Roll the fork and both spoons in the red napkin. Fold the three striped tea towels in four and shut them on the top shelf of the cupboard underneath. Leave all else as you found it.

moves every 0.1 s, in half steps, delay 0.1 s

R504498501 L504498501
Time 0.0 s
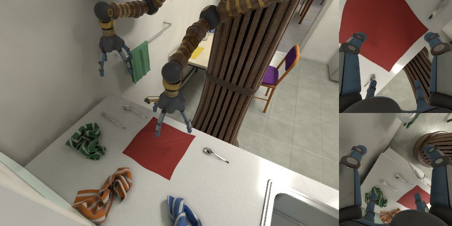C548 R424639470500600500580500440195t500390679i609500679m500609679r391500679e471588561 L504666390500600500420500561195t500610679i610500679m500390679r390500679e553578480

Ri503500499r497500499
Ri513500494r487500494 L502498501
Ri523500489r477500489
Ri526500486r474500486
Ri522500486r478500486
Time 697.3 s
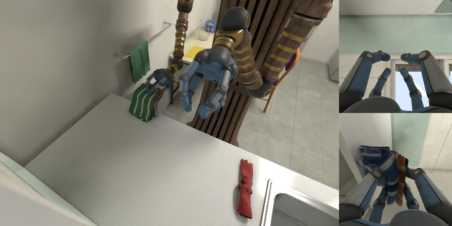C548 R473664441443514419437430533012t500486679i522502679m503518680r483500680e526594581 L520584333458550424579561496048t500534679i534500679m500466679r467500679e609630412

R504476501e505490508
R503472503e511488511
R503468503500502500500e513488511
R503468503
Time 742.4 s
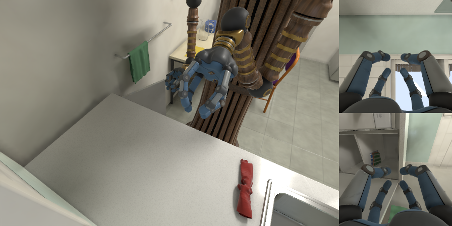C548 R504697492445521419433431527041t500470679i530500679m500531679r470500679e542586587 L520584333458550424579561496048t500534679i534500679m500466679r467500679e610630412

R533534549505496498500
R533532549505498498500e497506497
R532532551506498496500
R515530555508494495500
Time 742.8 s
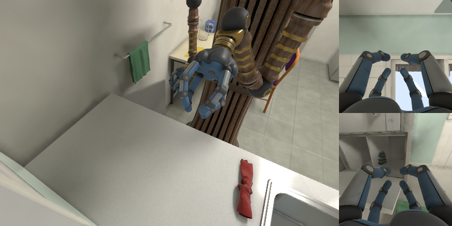C548 R511705503448526419431432523041t500470679i530500679m500531679r470500679e541587586 L520584333458550424579561496048t500534679i534500679m500466679r467500679e609630412

R501526560511492494500
R493524564511492494500
R491524563511490494500
R482524557510490495500
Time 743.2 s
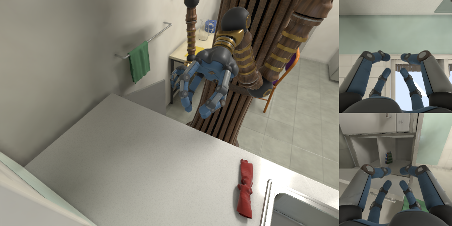C548 R512712516453533418427433515041t500470679i530500679m500531679r470500679e537586588 L520584333458550424579561496048t500534679i534500679m500466679r467500679e609630412

R473524549510492495500
R459522540508492497500
R450522536508492497500
R446522535508494497500
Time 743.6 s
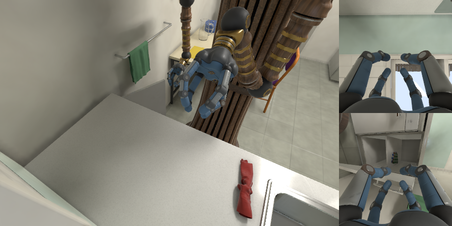C548 R506717528460540418424435505041t500470679i530500679m500531679r470500679e528585588 L520584333458550424579561496048t500534679i534500679m500466679r467500679e609630412

R445522532505494498500
R443524525504492500500e447518477
R442526517504492500500
R441528508503492499500
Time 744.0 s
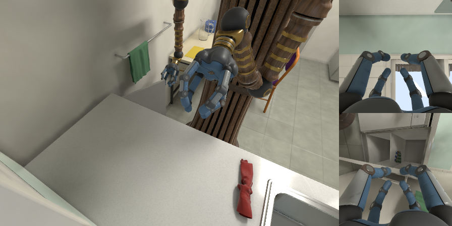C548 R494723535466544417423437498041t500470679i530500679m500531679r470500679e517588584 L520584333458550424579561496048t500534679i534500679m500466679r467500679e609630412

R440530501502492501500
R443532493500492500500
R451534488500490500500
R465532478499490502500
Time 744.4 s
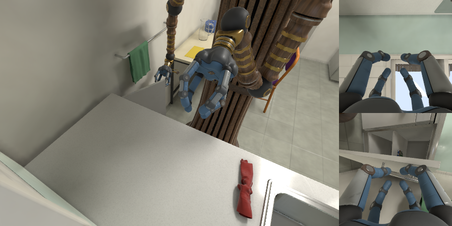C548 R481729535472545415423437492041t500470679i530500679m500531679r470500679e508596575 L520584333458550424579561496048t500534679i534500679m500466679r467500679e609630412

R482528469497492503500
R494520470497496503500
R500514478497498501500
R501506492 L504498501
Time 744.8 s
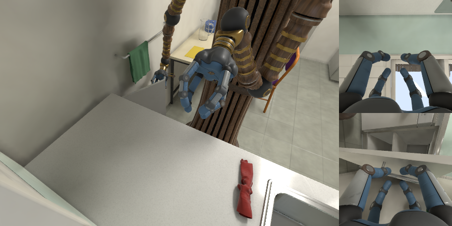C548 R475736529478543412424436488041t500470679i530500679m500531679r470500679e505607563 L520584333458550424579561496048t500534679i534500679m500466679r467500679e609630412

hold
hold
hold
R500506489
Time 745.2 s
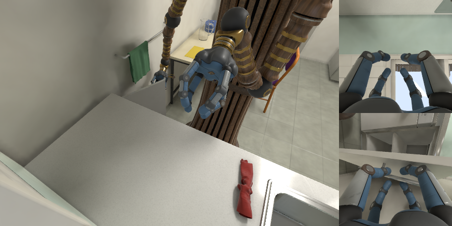C548 R475737528478542412424436488041t500470679i530500679m500531679r470500679e506609560 L520584333458550424579561496048t500534679i534500679m500466679r467500679e609630412

R498512478
R499516474
R498516478
R499508485
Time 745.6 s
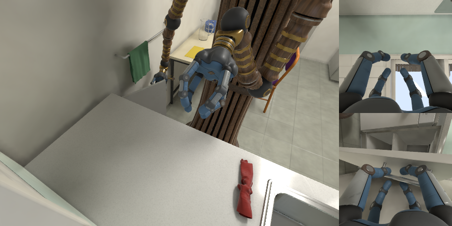C548 R474739525478542412424436488041t500470679i530500679m500531679r470500679e506611556 L520584333458550424579561496048t500534679i534500679m500466679r467500679e609630412

hold
hold
Ri502500500
Ri499500500m500498500r503500500
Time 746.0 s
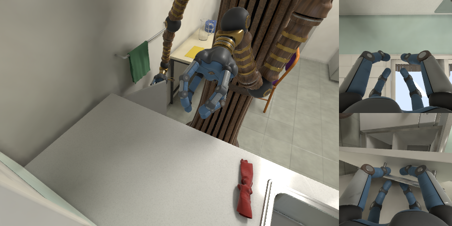C548 R474740523478542412424436488043t500468679i529500678m500531679r470500679e507613554 L520584333458550424579561496048t500534679i534500679m500466679r467500679e609630412

R502500501i496500501m500496500r505500500
Ri497500501m500495500
Ri496500500m500495500r505500500
Ri494500500m500495500r505500500
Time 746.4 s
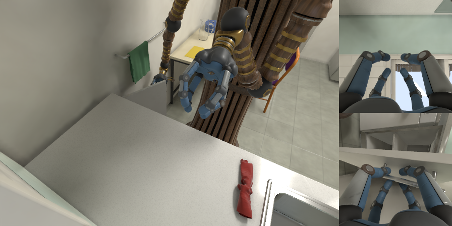C548 R474741523478542412424436488039t500469679i527500679m500527679r474500679e507613554 L520584333458550424579561496048t500534679i534500679m500466679r467500679e609630412

Rm500495500r505500500
Ri495500500m500495500r506500500
Ri494500500m500495500r506500500
Ri494500500m500495500r506500500
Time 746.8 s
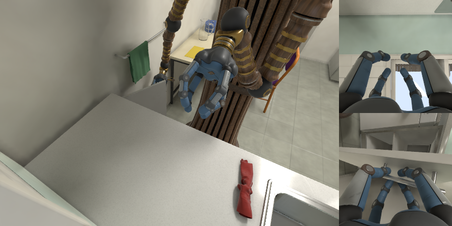C548 R474741523478542412424436488033t500469679i521500679m500521679r480500679e507613554 L520584333458550424579561496048t500534679i534500679m500466679r467500679e609630412

Ri494500500m500495500r506500500
Ri494500499m500495500r506500499
Ri494500499m500494500r506500499
Ri494500500m500494500r506500500
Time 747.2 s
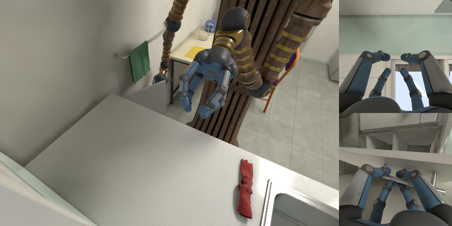C548 R474741523478542412424436488028t500469679i515500679m500517679r485500679e507613554 L520584333458550424579561496048t500534679i534500679m500466679r467500679e609630412

Ri495500500m500494500r505500500
Ri494500500m500493499r506500500
Rt500501499i497500498m500496498r503501498
Rt500513495i480500488m500480488r519501488
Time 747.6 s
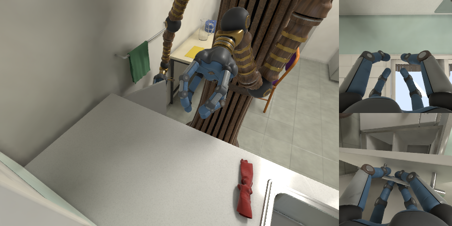C548 R474741523478542412424436488023t500469679i511499681m500512681r490499680e507613554 L520584333458550424579561496048t500534679i534500679m500466679r467500679e609630412

Rt500524487i465501473m500464473r534501473
R503498499500498500500t500530482i456502462m500455461r543502462
Rt500518489i464504471m500464471r537503471
Rt500514492i466505473m500466473r536504472
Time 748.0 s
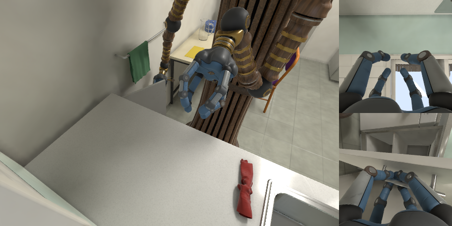C548 R474741522479542412424436488005t500483673i506495678m500507678r493496678e507613554 L520584333458550424579561496048t500534679i534500679m500466679r467500679e609630412

Rt500516491i463505469m500463469r539504468
Rt500491506i500505502m500499501r501504501
Rt500495505i500505501m500498501
Rt500496504r502504500
R502498501t500504498i487503492m500485491r514503492
Rt500517490i470503479m500467477r531502478
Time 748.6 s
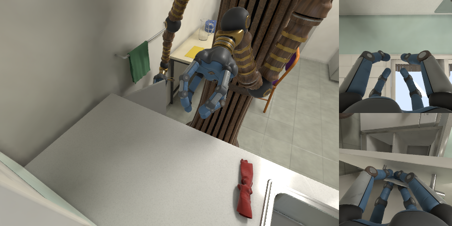C548 R474741523479542412424436488014t500477678i509497680m500511682r491498680e507613554 L520584333458550424579561496048t500534679i534500679m500466679r467500679e609630412

Rt500502501i498503499m500495498r503502499
R506498496t500507497i484504490m500481488r518503489
R512498490500502500500t500516491i469504477m500466475r533503476
R519498479t500515490i470503477m500466475r532502476
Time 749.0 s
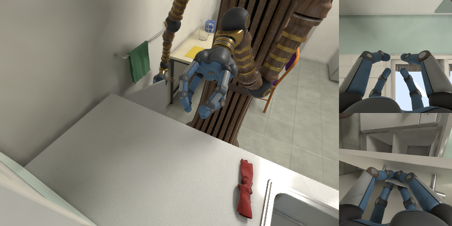C548 R474741522479542412424436488009t500482677i507497679m500510681r491498680e506613554 L520584333458550424579561496048t500534679i534500679m500466679r467500679e609630412

R527496468500502500500t500511493i475503483m500471482r527503482
R531496463500504500500t500497502i497504499m500495497r505503498
R532498461t500508496i481504487m500478485r521503486
R530498460500502500500t500519488i465504472m500462470r537503471
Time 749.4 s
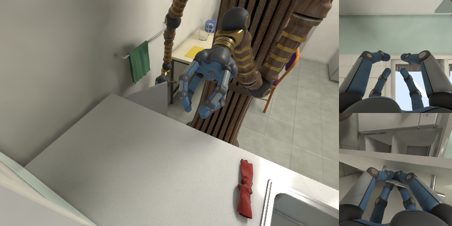C548 R479741516477542412424436490007t500483676i507496679m500509681r492497680e507609560 L520584333458550424579561496048t500534679i534500679m500466679r467500679e609630412

R528498459500504500500t500524484i460503465m500456463r542503464
R528498459t500524484i459503464m500456462r543503463e506492511
R526498459500502500500t500519488i464503471m500461469r538503470e503494508
R525498458500502500500t500521486i461503467m500458465r541503466e507496505
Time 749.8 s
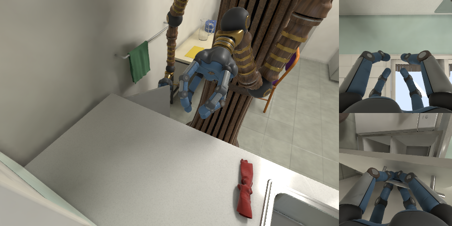C548 R485741507474542413424436492004t500485676i506497678m500508680r493497679e509607563 L520584333458550424579561496048t500534679i534500679m500466679r467500679e609630412

R524496460500504500500t500523483i458503462m500455460r544503461e511498504
R522498459
R523498457500502500500
R522496455500504500500
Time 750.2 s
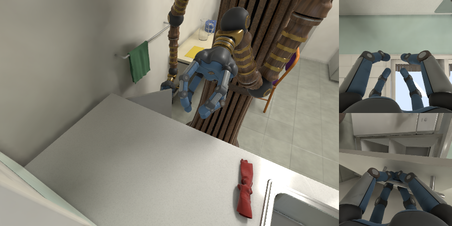C548 R489741498472542414424436494003t500485675i506497678m500508680r493497679e511607563 L520584333458550424579561496048t500534679i534500679m500466679r467500679e609630412

R520498454
R520498454500502500500
R517498455500504500500
R517498455
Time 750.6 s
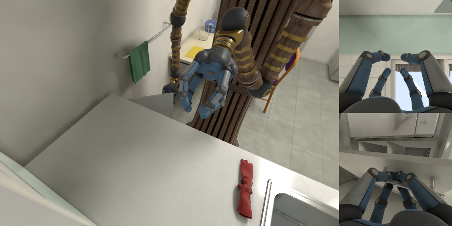C548 R493741488470542414424436496003t500485675i506497678m500508680r493497679e515608563 L520584333458550424579561496048t500534679i534500679m500466679r467500679e610630412

R515498454500504500500
R513498454
R513498454501504498500
R511498453
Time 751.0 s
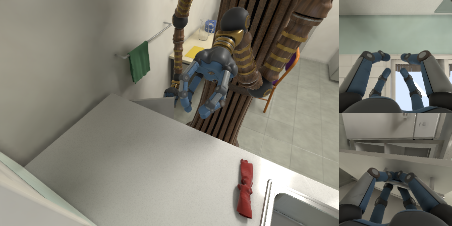C548 R495741478467542415424436498003t500485675i506497678m500508680r493497679e519610562 L520584333458550424579561496048t500534679i534500679m500466679r467500679e609630412

R510498452500502500500
R510498452500504500500
R508498452500504500500
R508498452500504500500
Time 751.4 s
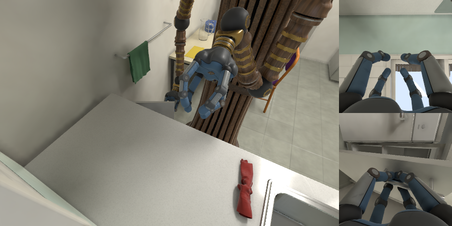C548 R497741469466542416423436499003t500486675i506497678m500508680r493497679e522613559 L520584333458550424579561496048t500534679i534500679m500466679r467500679e609630412

R505498453
R504498450500504500500e507512481
R504498450
R501500451500504500500
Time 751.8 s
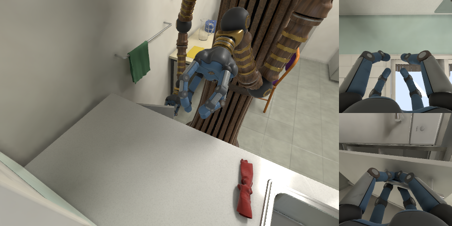C548 R497740457463542417423436502003t500486675i506497678m500508680r493497679e525615555 L520584333458550424579561496048t500534679i534500679m500466679r467500679e609630412

R501498453
R499498452501504498500
R499498452
R498498450500504500500
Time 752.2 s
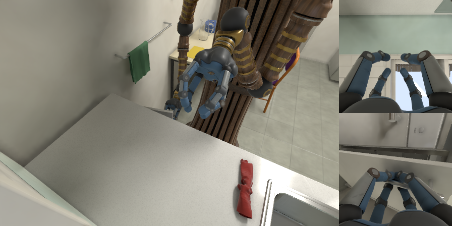C548 R496740447461542418423436504003t500486675i506497678m500508680r493497679e527618551 L520584333458550424579561496048t500534679i534500679m500466679r467500679e609630412

R497500452
R495498451500504500500
R493498452
R494498455500504500500
